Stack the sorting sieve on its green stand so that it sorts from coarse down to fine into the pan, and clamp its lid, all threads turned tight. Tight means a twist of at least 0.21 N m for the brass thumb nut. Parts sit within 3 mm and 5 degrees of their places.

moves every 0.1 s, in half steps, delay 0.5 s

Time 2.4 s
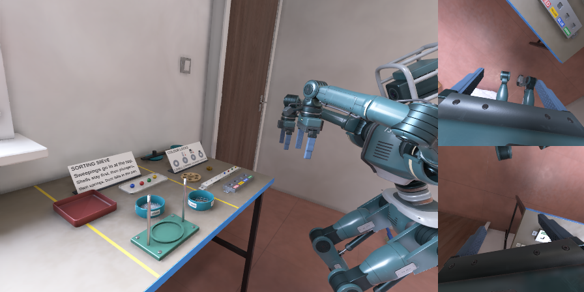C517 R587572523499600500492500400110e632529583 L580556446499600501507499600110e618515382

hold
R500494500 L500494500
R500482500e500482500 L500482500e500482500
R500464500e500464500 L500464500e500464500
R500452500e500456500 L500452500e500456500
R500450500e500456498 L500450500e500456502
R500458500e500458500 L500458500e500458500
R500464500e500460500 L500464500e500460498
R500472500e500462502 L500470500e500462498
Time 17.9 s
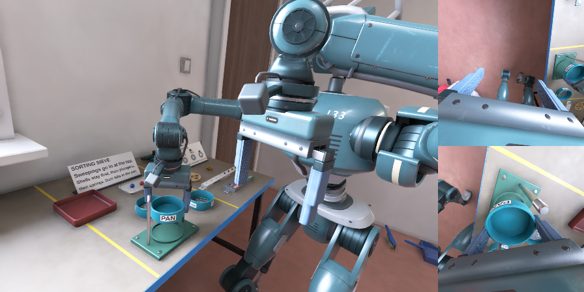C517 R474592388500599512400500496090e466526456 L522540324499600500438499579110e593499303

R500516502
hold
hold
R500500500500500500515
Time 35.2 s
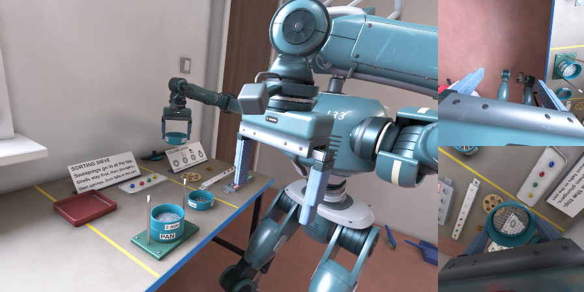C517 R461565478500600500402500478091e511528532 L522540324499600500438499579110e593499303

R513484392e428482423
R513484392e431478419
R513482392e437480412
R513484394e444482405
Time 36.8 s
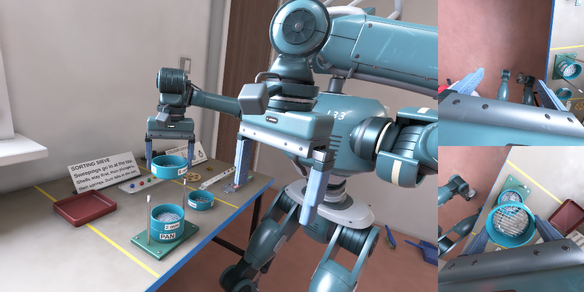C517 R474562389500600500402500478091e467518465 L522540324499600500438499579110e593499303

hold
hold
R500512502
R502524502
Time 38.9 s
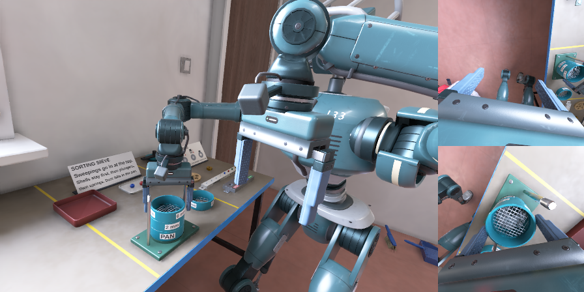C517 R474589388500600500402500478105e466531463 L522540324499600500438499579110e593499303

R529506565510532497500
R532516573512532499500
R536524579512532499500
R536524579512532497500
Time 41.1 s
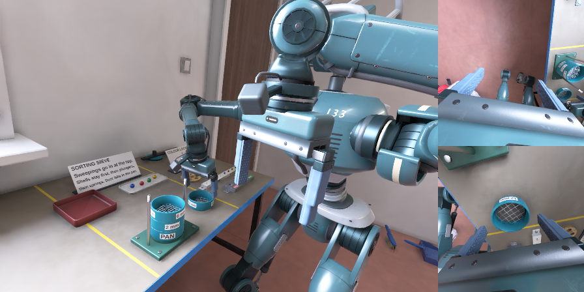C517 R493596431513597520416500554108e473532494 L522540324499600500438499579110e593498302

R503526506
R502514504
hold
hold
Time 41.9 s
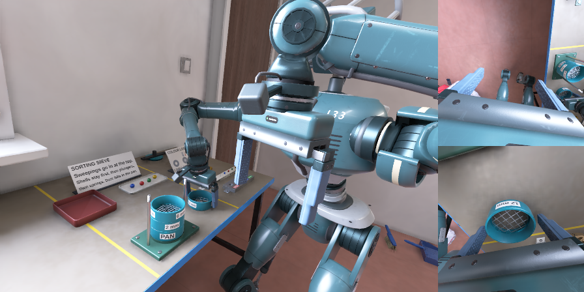C517 R495606433513597520416500554108e474535494 L522540324499600500438499579110e593498303

hold
hold
hold
hold
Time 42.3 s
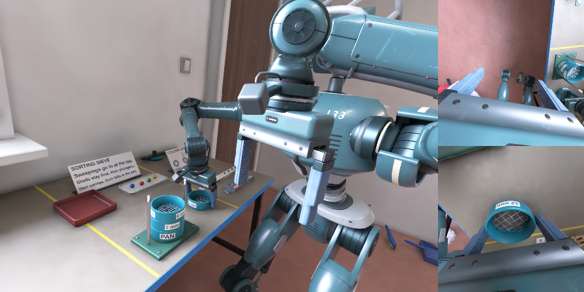C517 R495606433513597520416500554092e474535494 L522540324499600500438499579110e593499303

R500488500
R500472500
R498452496
R493438493500498500500
R489428487500486500500
R486422481500474498500
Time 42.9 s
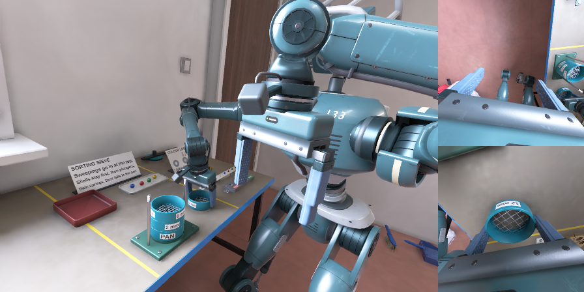C517 R495606433513597521416500554091e474535494 L522540324499600500438499579110e593499303

R484416478500472498500
R481412476500474500500e487464471 Le502500500
R481408476500472500500e489460469
R481410476502472500500e489462469
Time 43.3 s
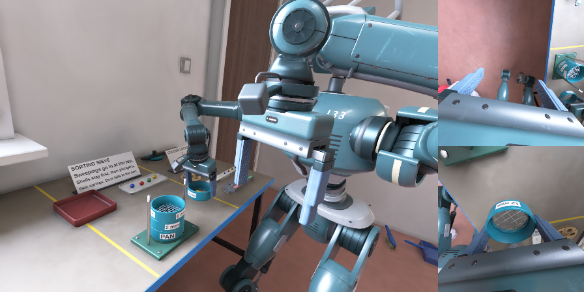C517 R494595432512597520415500552091e474532495 L522540324499600500438499579110e593499303

R484422478502478500500e493456471
R486432481500482500500e500448478
R489450487500486500500e503456486
R493470493500490500500e501476492
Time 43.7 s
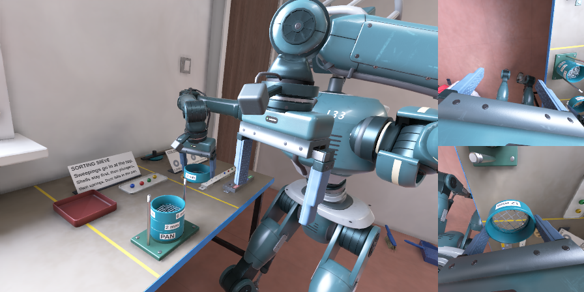C517 R490575427508597522405500533091e472526490 L522540324499600500438499579110e593499303

R498486496e502486496
Re500498500
hold
hold
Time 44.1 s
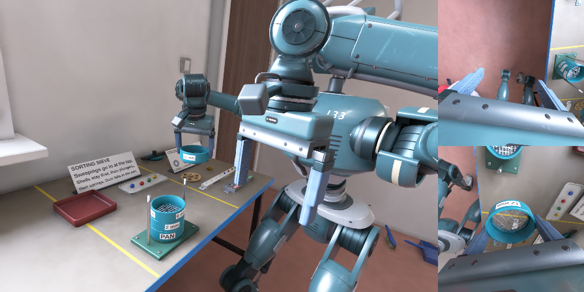C517 R486559423504597524401500517091e470515484 L522540324499600500438499579110e593499303

hold
hold
R498502500
hold
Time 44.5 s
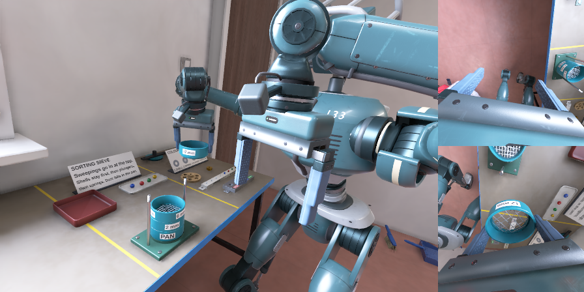C517 R486556422504597524401500513091e471512483 L522540324499600500438499579110e593498303

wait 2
B503500505
B513501519
B526503536
B535504548
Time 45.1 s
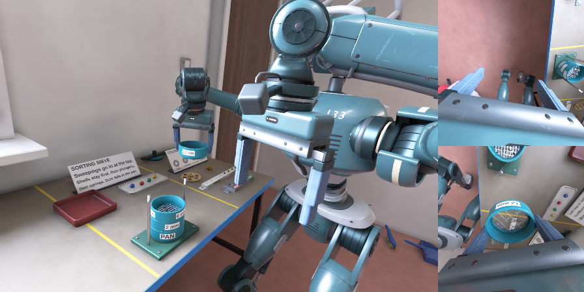C517 R486556422504597524401500514091e470512483 L522540324499600500438499579110e593498303

R500502496 B535503548
B527502536
B513501518
hold
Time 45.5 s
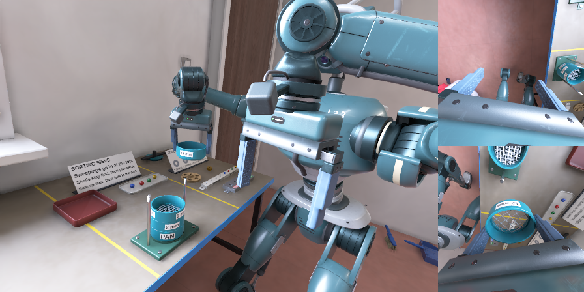C517 R483556416502597524400500510091e467512479 L523539320499600500435499576110e594498301

hold
hold
hold
hold
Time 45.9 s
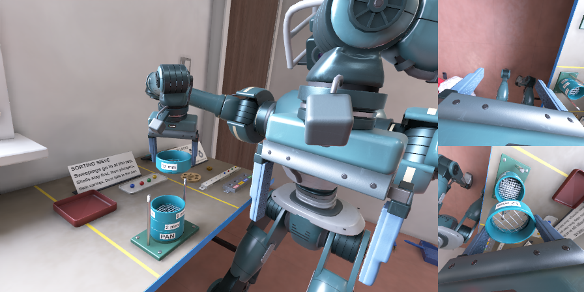C517 R475556393500597525400500497091e451512451 L527540302499600500426499567110e601498293

hold
R498510496500498500500
R495522490500494500500e499498494
R494536484500490500500e499494492
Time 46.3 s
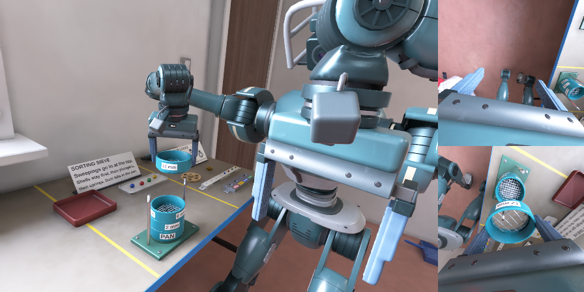C517 R476556393500597524400500497091e451512450 L527540303499600500426499567110e601498293

R492542481498488500500e499502486
R492538483500490500500
R495526488500492500500
R497512494
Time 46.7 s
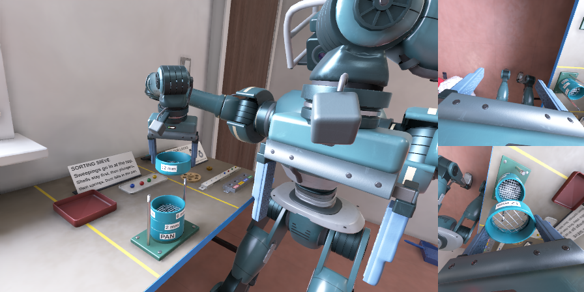C517 R476558393499597525400500496091e451513450 L527540303499600500426499567110e601498293

hold
R500500500
R500500500
R500502500
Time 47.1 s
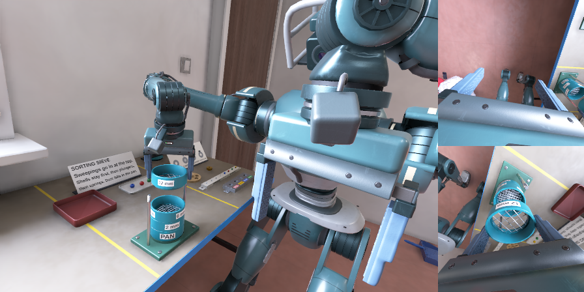C517 R474566389498597525401501488091e450513447 L527540302499600500426499567110e601498293

R500512502
R500526504
R500534502
R500540502
R500540502
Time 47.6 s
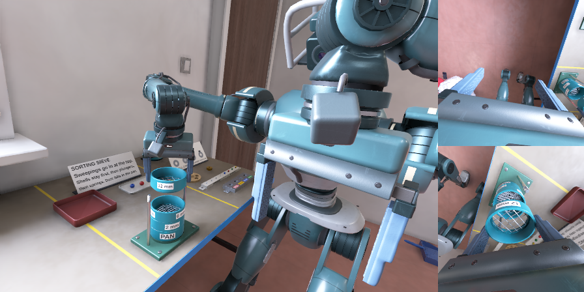C517 R474567388497597524401500487091e450514447 L527540302499600500426499567110e601498293

R500540500
R500536500
R500528500
R500516500
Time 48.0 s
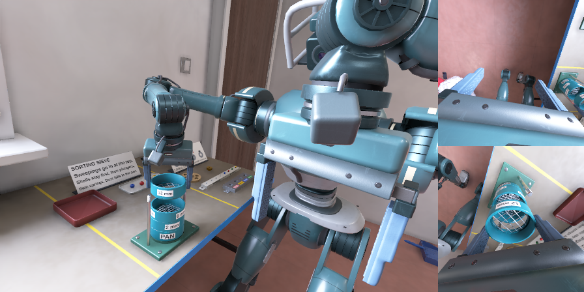C517 R474573389497597524401501487091e450516447 L527540303499600500426499567110e601498293

hold
hold
R500502500500500500514
R500498500
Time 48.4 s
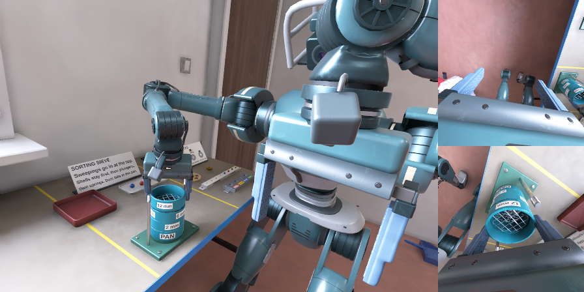C517 R474582389497597524401500487091e449520446 L527540302499600500426499567110e601498293

R500486500
R500468500
R500444500e503470508
R496428504
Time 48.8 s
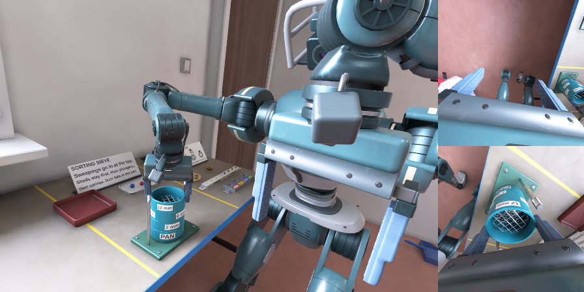C517 R474582389497597524401500487091e449520446 L527540303499600500426499567110e601498293

R479432526500498500500
R461448552498496498500
R447478572496494498500
R438506581496494498500
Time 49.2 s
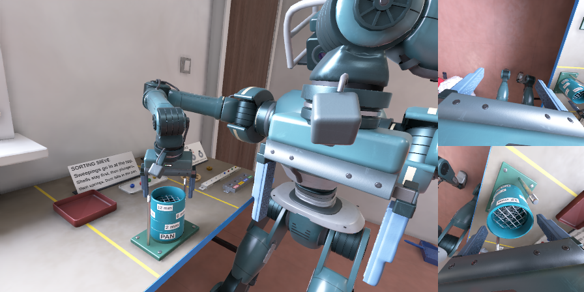C517 R474577389497597524401500487105e449519446 L527540302499600500426499567110e601498293

R436518585496494498500
R436518585496494498500
R438518585498494500500
R443520586498494500500
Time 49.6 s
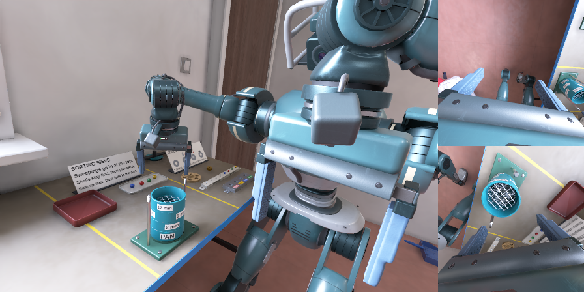C517 R468564397497597522401500485105e451515455 L527540302499600500426499567110e601498293

R449520592496494498500
R453520593496494498500
R460520595498494500500
R464520596498494500494e562532554
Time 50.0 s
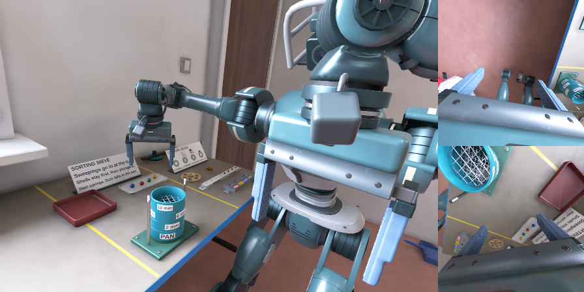C517 R454568415497598519402501480105e458522478 L527540303499600500426499567110e601498293

R468520598496494500500e563534550
R472522599496492498488
R474522601496492498500
R476520601496492498494
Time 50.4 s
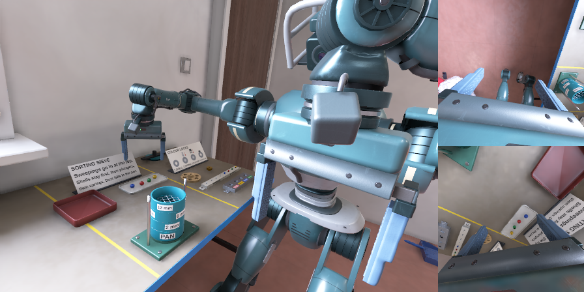C517 R442572436498599516403501476105e470528495 L527540303499600500426499567110e601498293

R480520601496492500500
R482522602496494500494
R482520602496494498500
R484520602496492498494
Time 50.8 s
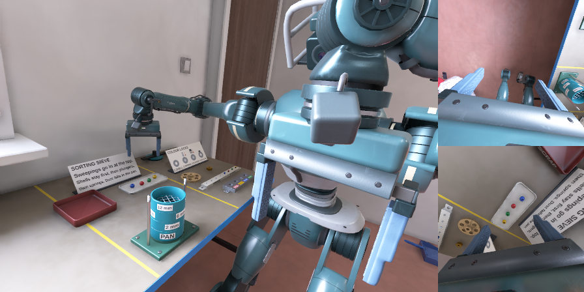C517 R435577458498599512404501471092e484534506 L527540303499600500426499567110e601498293

R489522604496492498500e527508509
R489522604496494500494e519508506
R488522602496494500500e510508503
R491522604498494498494
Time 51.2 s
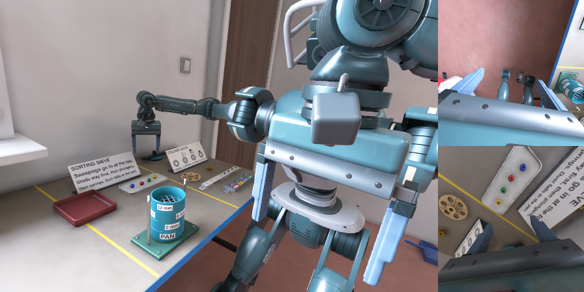C517 R430582480498600508406501466080e496536512 L527540303499600500426499567110e601498293

R491522604498494498500
R490520602498492498495
R491518591496494500500e479502492
R492516579496494500500e473504489
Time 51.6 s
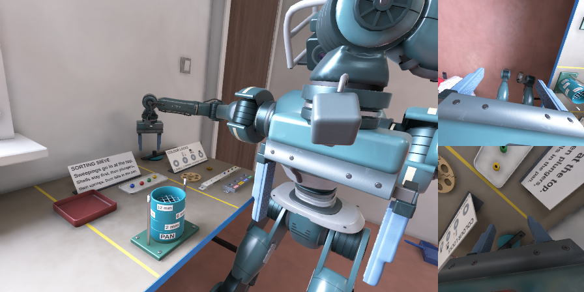C517 R427587503499600504408500461068e502537515 L527540303499600500426499567110e601498293

R492512559
R494508535
R497504514
R498500504500498500500
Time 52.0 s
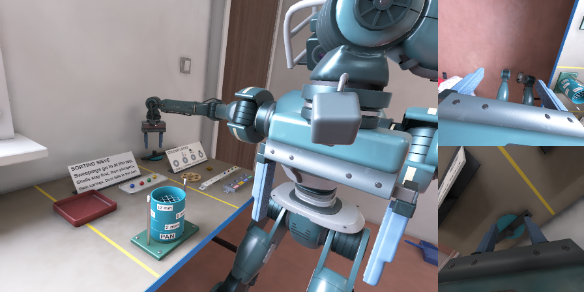C517 R425592528500600501410500456057e499537514 L527540303499600500426499567110e601498293

hold
hold
hold
hold
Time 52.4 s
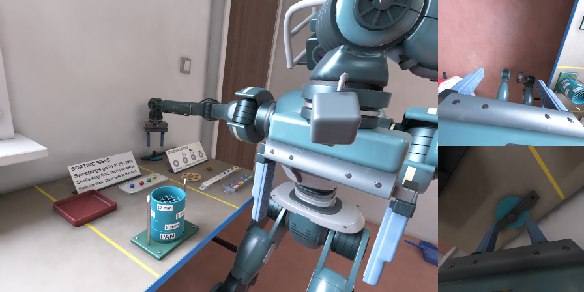C517 R424594537500600500411500455057e495536512 L527540302499600500426499567110e601498293

R498510498
R496522496500500500492
R495534494
R497540494500502500489
R498536496
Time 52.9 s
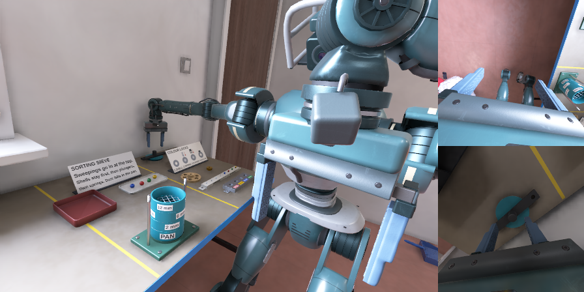C517 R424594537500600500411500454057e495536512 L527540302499600500426499567110e601498293

R498526500
R500514500
hold
hold
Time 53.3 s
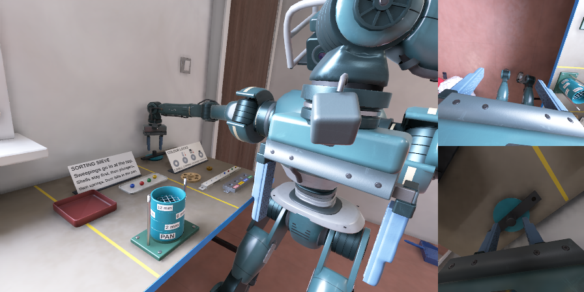C517 R423600537500600500411500454044e494537511 L527540302499600500426499567110e601498293

R500500500500500500473
hold
hold
hold
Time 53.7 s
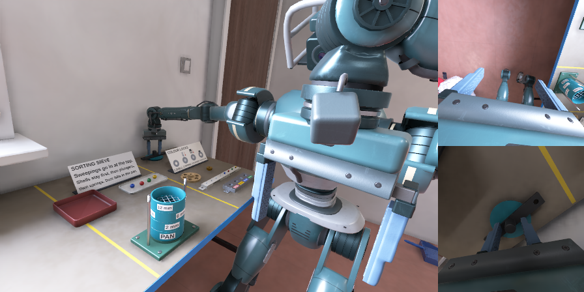C517 R423604536500600500411500455042e493539511 L527540303499600500426499567110e601498293

hold
hold
hold
hold
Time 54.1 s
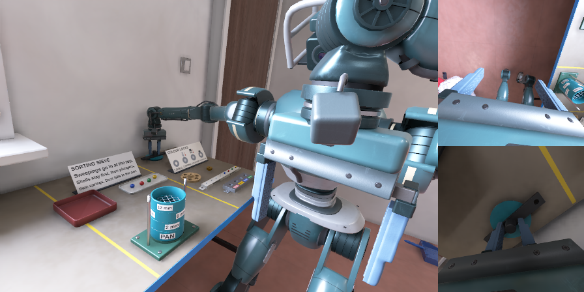C517 R423604536500600500411500455026e493539511 L527540303499600500426499567110e601498293

R500486500
R500468498
R499444492e507490505
R496424482e507488505
R494414462
R492418443
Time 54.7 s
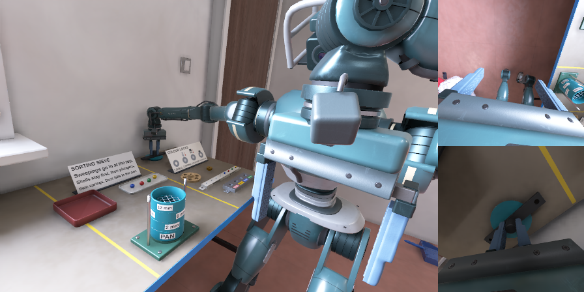C517 R423604536500600500411500455021e493539511 L527540303499600500426499567110e601498293

R490432423
R488448407
R488464399e489502495
R485476397e483504492
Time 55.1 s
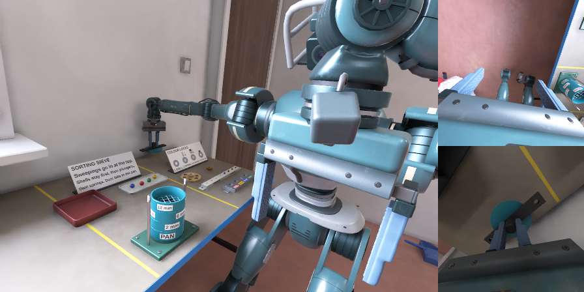C517 R422590533500600500411500455021e495537512 L527540303499600500426499567110e601498293

R485484395e475500489
R487488391e468496485
R487490391e468496483
R489490393e464496480
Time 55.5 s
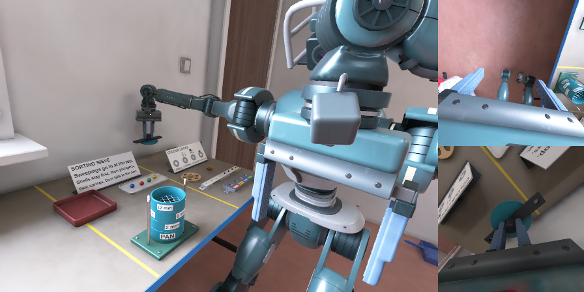C517 R420576515500600500411500455021e495532513 L527540303499600500426499567110e601498293

R495490394
R503490393
R511490392
R519490393
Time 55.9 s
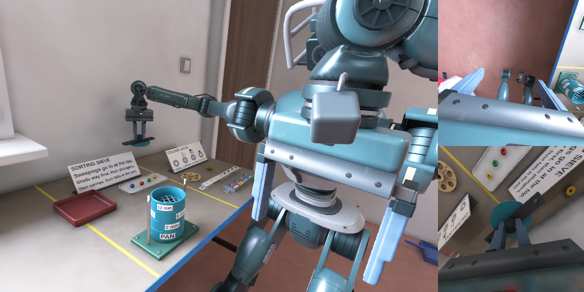C517 R418573492500600500411500455021e490533510 L527540303499600500426499567110e601498293

R527490395
R534490398
R540492401
R546492405
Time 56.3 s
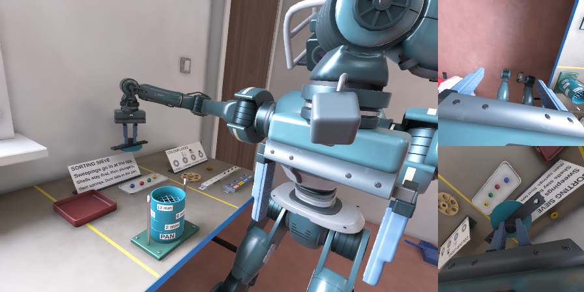C517 R418571468500600500411500455021e483531506 L527540303499600500426499567110e601499293

R553490406
R559490409
R563492413
R570492414
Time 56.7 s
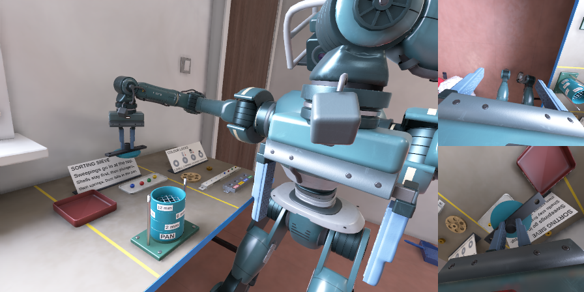C517 R424569445500600500411500455021e475529500 L527540303499600500426499567110e601499293

R572492418
R574492422e469482449
R579492426e468474447
R579492429e468478439
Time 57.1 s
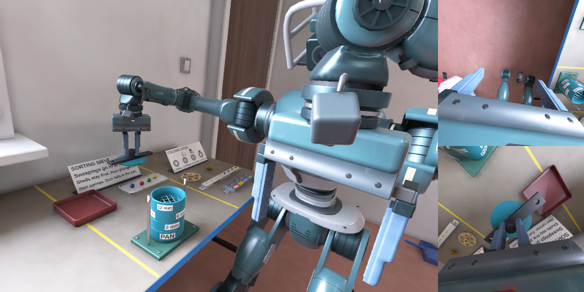C517 R437567424500600500411500455021e468527493 L527540302499600500426499567110e601499293

R574494436e469484437
R564494443e475480436
R548496459e483486452
R530496475e491492467
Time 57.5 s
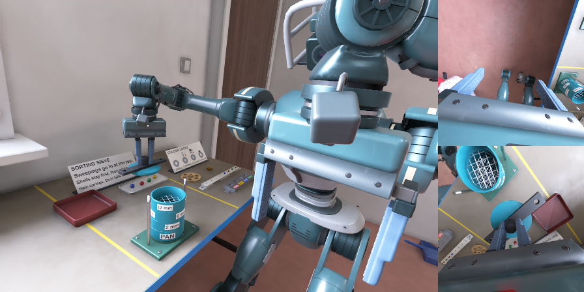C517 R453565407500600500411500455021e460524482 L527540303499600500426499567110e601498293

R515498488
R504500496
hold
R498500500500498500500
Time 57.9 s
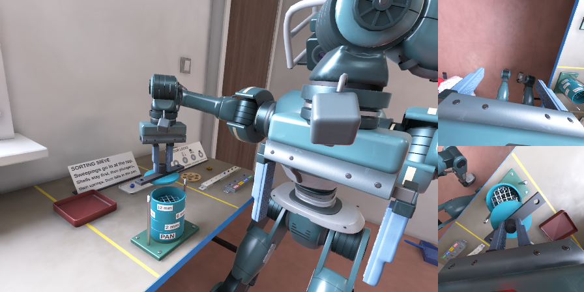C517 R469564393500600500411500455021e454519468 L527540302499600500426499567110e601498293

hold
hold
R507500489
R514500480
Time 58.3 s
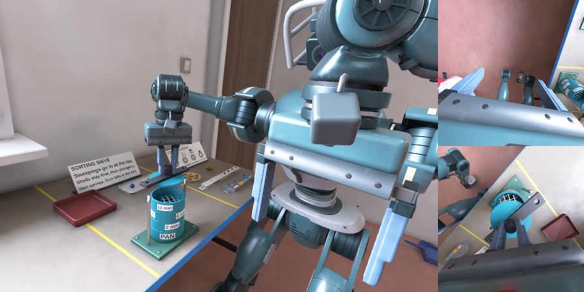C517 R472564391500600500411500455021e453518464 L527540303499600500426499567110e601498293

R512508483
R505516491
R502522498
R500524500
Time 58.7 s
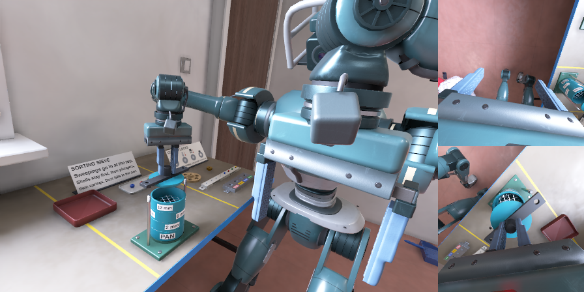C517 R472564391500600500411500454021e453518464 L527540303499600500426499567110e601498293

R500524500
R500524500
R500524500
R500520500
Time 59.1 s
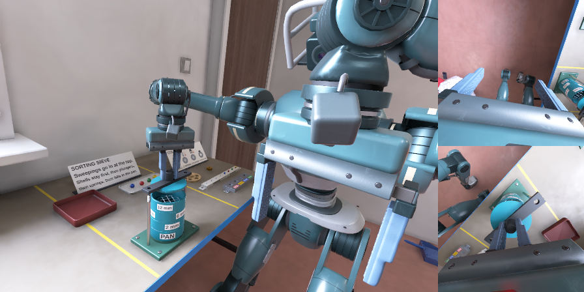C517 R474566388500600500411500454021e452518460 L527540303499600500426499567110e601498293

R500512502
hold
hold
R500506502
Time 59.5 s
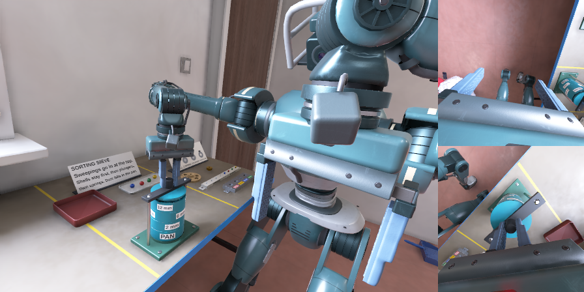C517 R474572388500600500411500454021e451520460 L527540303499600500426499567110e601498293

hold
R500506504
hold
R501506506
hold
R498508504
R498510502
hold
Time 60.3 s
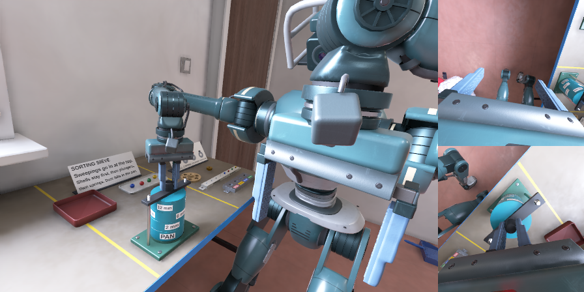C517 R474573388501600500411500454021e451521460 L527540302499600500426499567110e601498293

hold
R498502502
R498496502
R498494502
hold
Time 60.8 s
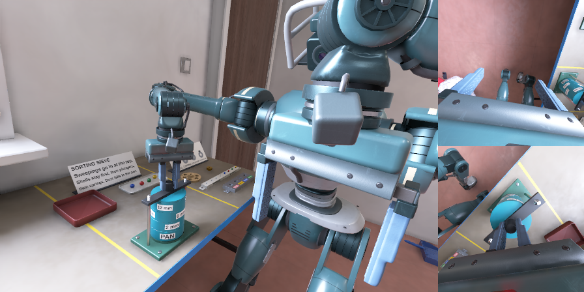C517 R474573388501600499411500454021e451521460 L527540303499600500426499567110e601498293

R498498502
R498502502
R498506502
R498510502
R498510502
